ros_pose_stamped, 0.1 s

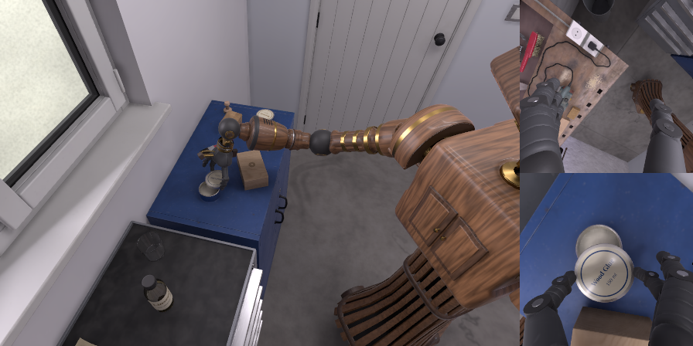R 624 -574 973, 31 4 -95, 16 -99 1, 82, tips 0 -54 145, 23 78 145, 0 46 146, -23 82 143. L 509 688 1335, 0 0 -100, 0 -100 0, 126, tips 0 76 145, 23 -74 147, 0 -74 147, -23 -74 147. Camera 704 226 1925, -20 -61 -76, -95 32 -1
right_pose: {position: {x: 0.6243, y: -0.5738, z: 0.9732}, orientation: {x: -0.984, y: -0.079, z: -0.157, w: 0.008}}
right_gripper: {position: 0.0820}
right_thumb: {thumb_x: 0.0000, thumb_y: -0.0537, thumb_z: 0.1453}
right_index: {index_x: 0.0230, index_y: 0.0778, index_z: 0.1447}
right_middle: {middle_x: 0.0000, middle_y: 0.0461, middle_z: 0.1464}
right_ring: {ring_x: -0.0230, ring_y: 0.0817, ring_z: 0.1432}
left_pose: {position: {x: 0.5088, y: 0.6879, z: 1.3353}, orientation: {x: -1.000, y: 0.000, z: 0.000, w: 0.000}}
left_gripper: {position: 0.1261}
left_thumb: {thumb_x: 0.0000, thumb_y: 0.0757, thumb_z: 0.1449}
left_index: {index_x: 0.0230, index_y: -0.0741, index_z: 0.1465}
left_middle: {middle_x: 0.0000, middle_y: -0.0741, middle_z: 0.1465}
left_ring: {ring_x: -0.0230, ring_y: -0.0741, ring_z: 0.1465}

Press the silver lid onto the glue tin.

right_pose: {position: {x: 0.6255, y: -0.5661, z: 0.9688}, orientation: {x: -0.984, y: -0.084, z: -0.158, w: 0.013}}
right_gripper: {position: 0.0670}
right_thumb: {thumb_x: 0.0000, thumb_y: -0.0186, thumb_z: 0.1403}
right_index: {index_x: 0.0230, index_y: 0.0777, index_z: 0.1446}
right_middle: {middle_x: 0.0000, middle_y: -0.0020, middle_z: 0.1326}
right_ring: {ring_x: -0.0230, ring_y: 0.0773, ring_z: 0.1446}
left_pose: {position: {x: 0.5085, y: 0.6879, z: 1.3353}, orientation: {x: -1.000, y: 0.000, z: 0.000, w: 0.000}}
